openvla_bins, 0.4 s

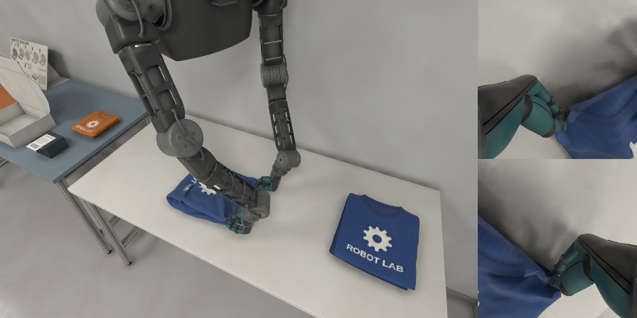R -30 243 1053, -78 10 62, 45 78 44, 0, tips 17 43 123, 22 52 126, 3 46 125, -12 46 122. L 83 113 1189, -78 10 62, -45 -79 -43, 0, tips 16 -37 125, 22 -50 125, 4 -47 125, -13 -47 122. Base. Camera 1745, 0 -73 -69

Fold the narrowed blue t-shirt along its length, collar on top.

128 129 130 128 128 128 0 128 128 128 128 128 128 128 128 128 128 128 128 128 130 129 128 128 128 0 128 128 128 128 128 128 128 128 128 128 128 128 128 128 128
